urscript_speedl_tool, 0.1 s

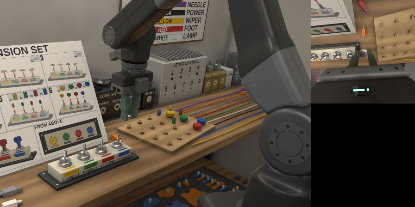R -27 390 955, 0 100 0, 68 -1 73, 26. Base. Camera 492, 4 34 94, 99 -11 0

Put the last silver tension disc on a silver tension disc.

speedl(in_tool([-0.071, -0.157, 0.013, 0.00, 0.00, 0.00]), a=5)
rq_move(222)
set_base([0.000, 0.000, 0.00])
